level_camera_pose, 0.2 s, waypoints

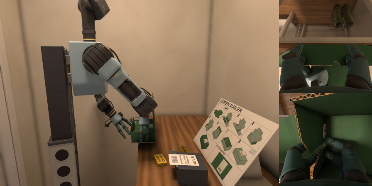R 23 462 933, -1 93 -37, 4 37 93, 19, tips 19 -29 131, 19 7 129, -19 3 123, -19 -11 127. L -82 433 1004, 65 76 -2, 3 0 100, 112, tips 19 66 131, 19 -66 131, -19 -66 131, -19 66 131. Base. Camera 1260, 0 19 98, 100 1 0
R506615483499593463504537593019t500500500i500500500m500500500r500500500 L479608501565576498503500600112t500500500i500500500m500500500r500500500 B500500500

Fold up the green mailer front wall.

R505617483499593462503538593026i500507503m500498500r500514493 L482607501564576498503500600111m500499500
